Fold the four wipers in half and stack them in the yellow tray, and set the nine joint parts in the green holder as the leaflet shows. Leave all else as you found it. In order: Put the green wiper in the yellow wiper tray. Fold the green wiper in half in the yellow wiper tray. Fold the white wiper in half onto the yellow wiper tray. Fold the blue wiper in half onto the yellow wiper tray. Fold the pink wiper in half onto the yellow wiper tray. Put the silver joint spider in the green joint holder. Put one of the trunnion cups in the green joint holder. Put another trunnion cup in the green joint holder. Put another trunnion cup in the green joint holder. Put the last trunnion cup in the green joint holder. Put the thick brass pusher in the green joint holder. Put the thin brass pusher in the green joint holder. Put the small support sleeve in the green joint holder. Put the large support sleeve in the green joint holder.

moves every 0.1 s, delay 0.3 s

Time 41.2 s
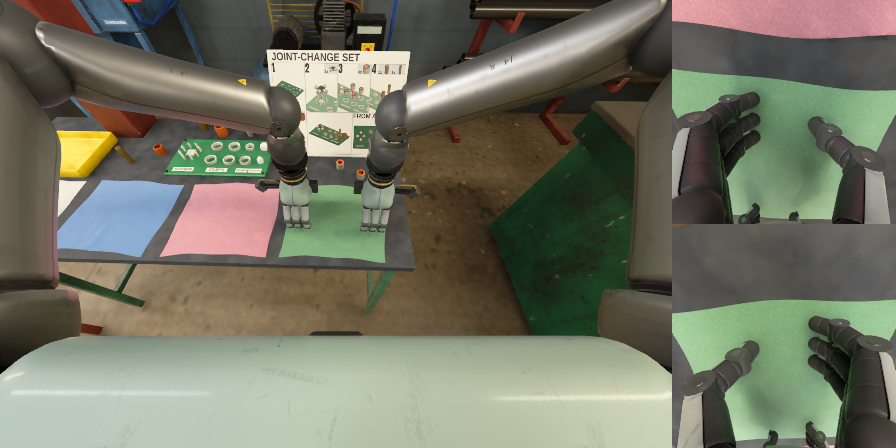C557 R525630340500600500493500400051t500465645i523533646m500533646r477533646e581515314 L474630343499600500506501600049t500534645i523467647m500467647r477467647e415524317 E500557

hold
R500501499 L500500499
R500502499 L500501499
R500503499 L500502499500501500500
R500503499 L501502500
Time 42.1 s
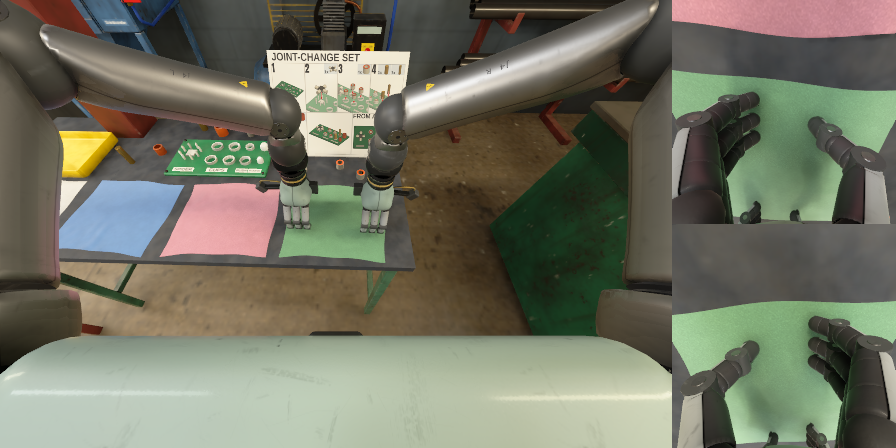C557 R525632340500600500493500400050t500465645i523533646m500533646r477533646e581517315 L474630343499600499507501600050t500534645i523467647m500467647r477467647e415524318 E500557

Ri500500501
hold
Rt500501500i500499500m500499500r500499500 Lt500499500i500501500m500501500r500501500
Rt500504500i500495500m500495500r500495500 Lt500495500i500505500m500504500r500504500
hold
Lm500504500
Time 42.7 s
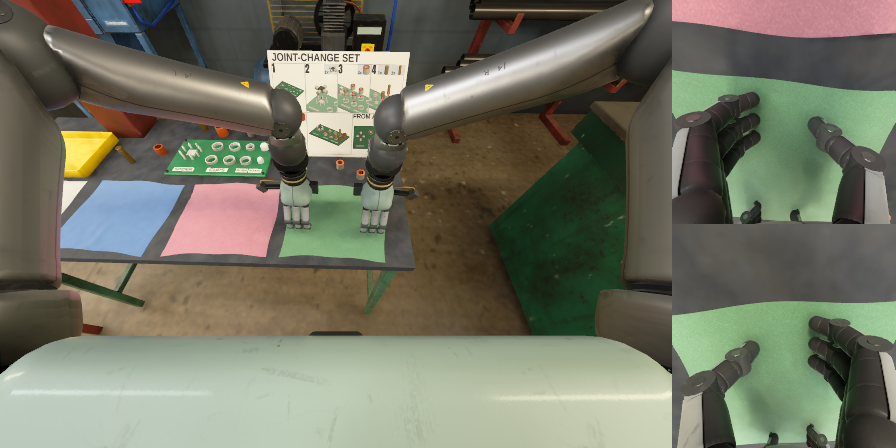C557 R525632341500600499493499400050t500465644i523533646m500533646r477533646e581517315 L475631344499600499507501600049t500534645i523467646m500467646r477468646e416525318 E500557

Rt500500501i500495500m500495500r500495500 Lt500495500m500505500r500504500
Rm500495500 Lt500495500i500505500
Rr500496500 Lt500495500m500504500r500504500
Ri500495500m500495500r500496500 Lm500504500
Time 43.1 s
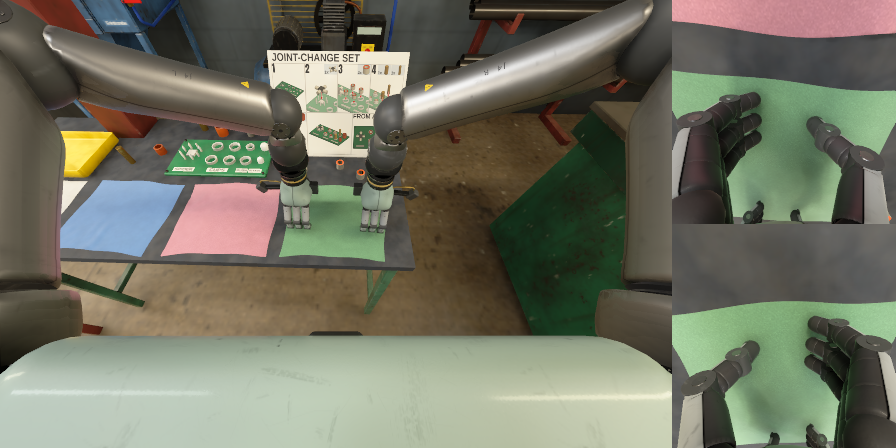C557 R525632341500600499493499400047t500465645i523532646m500530646r477529646e581517316 L475631344499600499507501600046t500533645i523468646m500469646r477469646e416525318 E500557

Rm500496500r500496500 L500504501500500499500t500494500i500501500m500504500r500505500
Ri500495500m500496500r500496500 Lm500504500
Rm500496500r500496500 Li500501500m500505500r500504500
Ri500499500m500496500r500496500 Lt500494499i500501500m500505500r500504500
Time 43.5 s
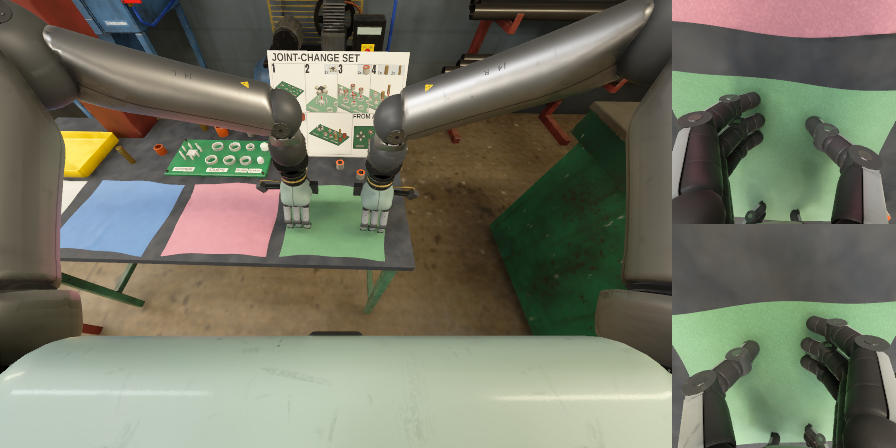C557 R525631341500600500493500400042t500465645i523531647m500524646r477524646e581517316 L475631344499600499507501600041t500532645i523468647m500473646r477471646e416525319 E500557

Rm500496500r500496500 Li500501500m500505500r500504500
Rm500496500r500496500 L500504498t500494499i500501500m500505500r500504500
Ri500499500m500496500r500496500 Lr500504500
Rm500496500r500496500 Lt500495500i500499500m500505500r500504500
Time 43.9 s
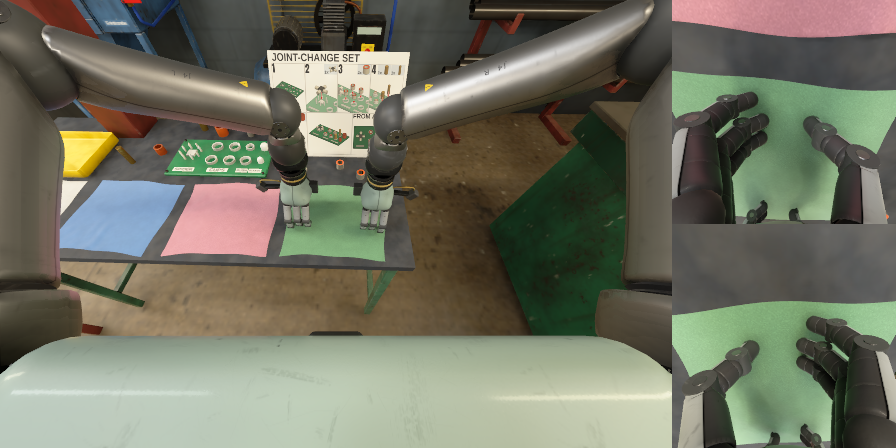C557 R525631341500600500493500400037t500465645i523531647m500520646r477519646e581517315 L475631344500600500507500600035t500529645i523466646m500477647r477476646e415525318 E500557

Rm500496500r500496500 Lt500495500m500499500r500504500
Ri500499500m500496500r500496500 Lt500495500r500504500
R501504499m500496500r500496500 Lt500495500r500504500
Rm500496500r500496500 Lt500494500r500504500
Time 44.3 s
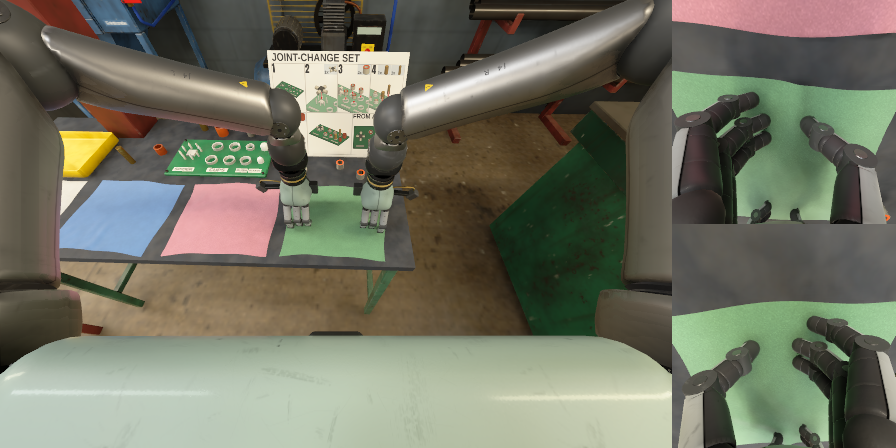C557 R525631341500600500493500400032t500465645i523531647m500515646r477514646e581517315 L475631344500600499507501600030t500526645i523467646m500478647r477481646e415525318 E500557

Ri500499500m500495500r500496500 Lr500504500
Rm500495500r500496500 Lt500494499r500504500
Rm500495500r500495500 Lt500493499r500504500
Rm500495500r500495500 Lr500504500
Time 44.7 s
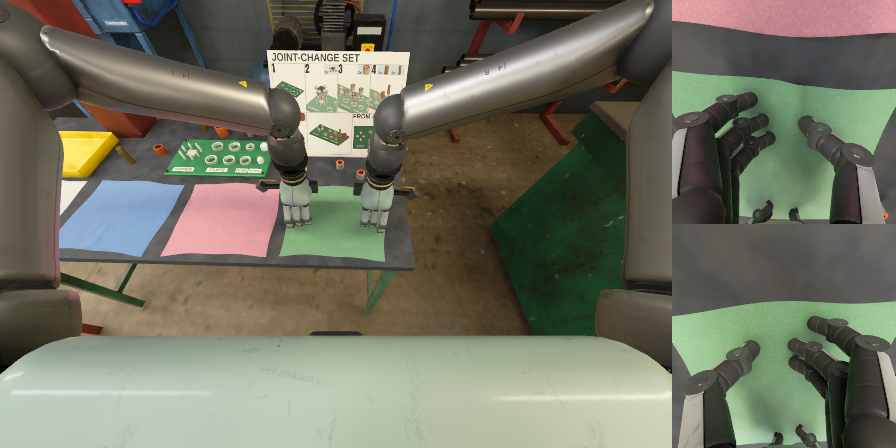C557 R525631341500600500493500400027t500465645i523532647m500510646r477510646e581517315 L475630344500600500507500600030t500524646i523465646m500476647r477486646e415525318 E500557

Rm500495500r500495500 Lr500504500
Rm500499500r500495500 Lt500494499r500504500
Rt500501500r500500499 Lt500494499r500504500
Rt500513497i500494499m500494497r500496498 Lr500505500
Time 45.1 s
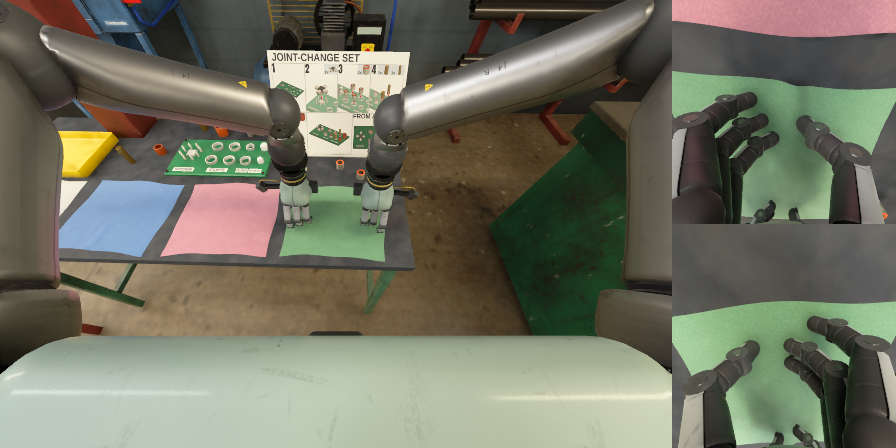C557 R525631341500600500493500400024t500465645i523531647m500507647r477505647e581517315 L475630344500600500507500600028t500522645i523465646m500476646r477490646e415525318 E500557

Rt500523493i500488497m500488494r500491495 Lt500494499r500505500
Rt500531489i500484496m500484492r500487493 Lm500500501r500505500
Rt500525491i500483497m500487495r500488495 Lr500505500
Rt500516494i500485497m500490497r500491497 Lt500494499
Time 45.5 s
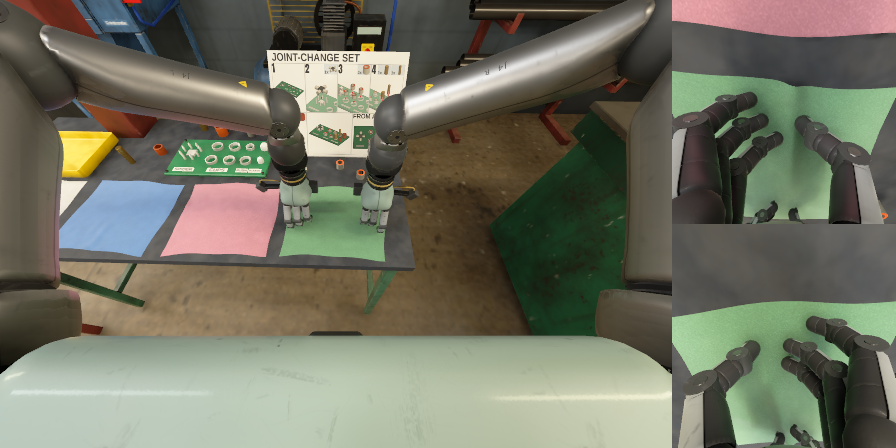C557 R525632340500600499493499400012t500473644i523530646m500502645r477500645e581517315 L475630344500600500507500600026t500520645i523465646m500476646r477495647e415524318 E500557

Rt500513495i500488498m500488496 Lt500494500
Rt500513495i500492499m500487495 Lt500495500m500499500
Rt500491505i500507504m500503502r500512507 Lt500495500i500499500
Rt500494505i500506504m500501502 Lt500494500
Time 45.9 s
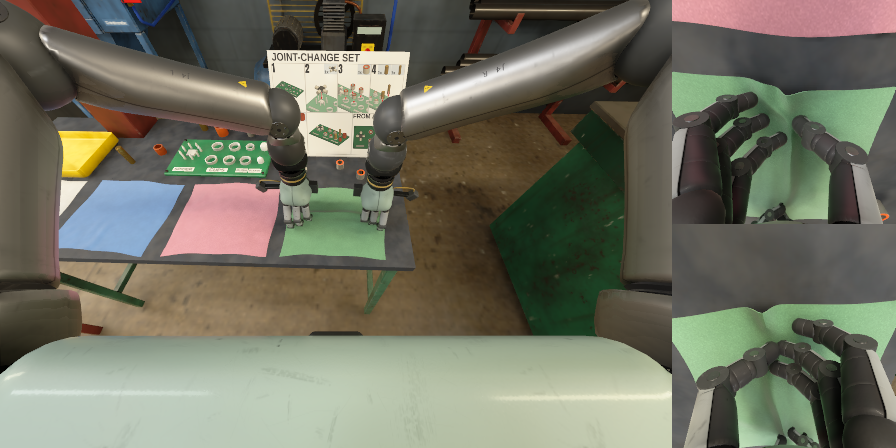C557 R525632340500600499493499400000t500487640i523513643m500499644r477488640e581517316 L475630344500600499508501600021t500516645i523466646m500478647r477499647e415525318 E500557

Rt500497504i500502503
Lt500494499
Rt500502502i500497501 Lt500493499
R500500499t500503501i500496500 L500500499500500500500
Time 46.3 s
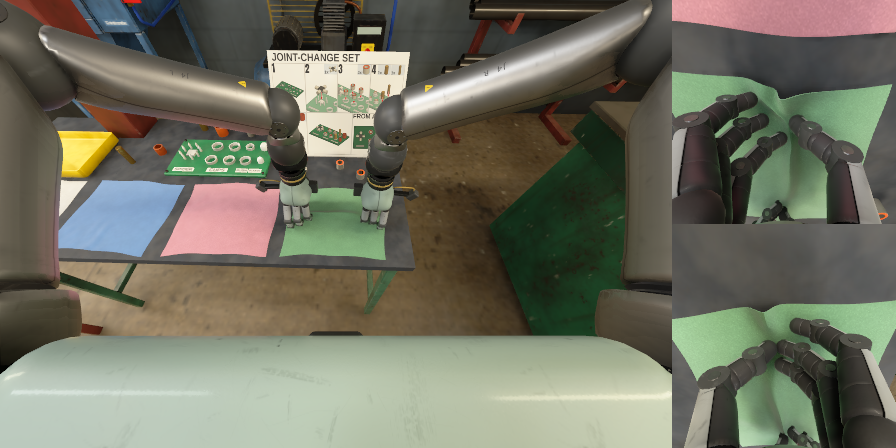C557 R525632340500600499493499400000t500484643i523515646m500500646r477497646e581517315 L475630344500600500507500600019t500513646i523465646m500476647r477499647e415525318 E500557

R500500499
Rt500505500i500495500 Lt500494500
Rt500505500i500496500 L500499499t500495500
Rt500505500i500496500 Lt500495500
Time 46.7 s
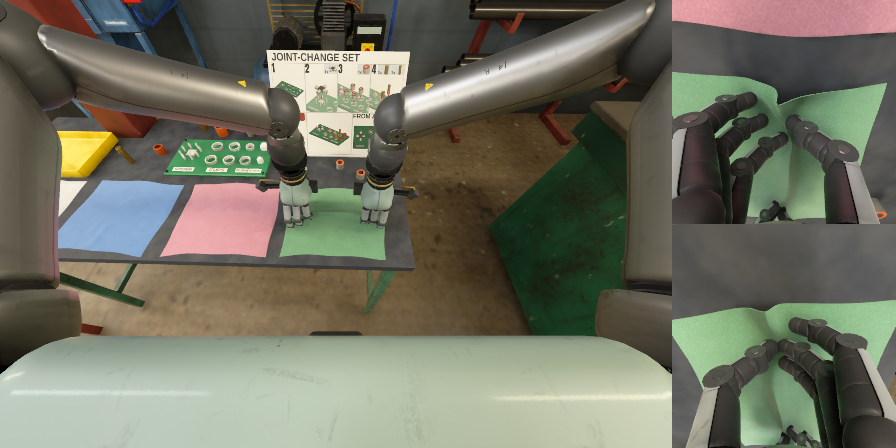C557 R525631340500600499493499400000t500486645i523513646m500501647r477499646e581517315 L475630344500600501507499600016t500509645i523465646m500476647r477499647e415524318 E500557

Rt500506499i500495500 L500500499t500496498i500502500m500503500r500502499
Rt500507499i500495500 Lt500486492i500509499m500509498r500508496
Rt500502499i500495500 Lt500478486i500515498m500514496r500513494
Ri500495500 Lt500477484i500515497m500514495r500513493
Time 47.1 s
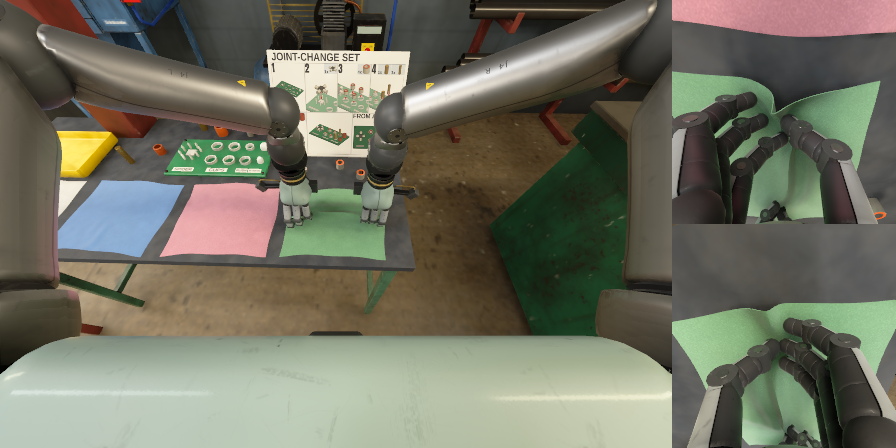C557 R525631341500600500493500400000t500488646i523507646m500502648r477499647e581517315 L475630344500600500507500600010t500504645i523465646m500477647r477500647e414524317 E500557

Rt500507497i500498499m500495498r500498499 Lt500481487i500511498m500513496
Rt500517492i500494496m500490495r500493496
Rt500526486i500490494m500485492r500488493 Lt500484489m500514496
Rt500528483i500489494m500483491r500488493 Lt500485490i500502500m500515495
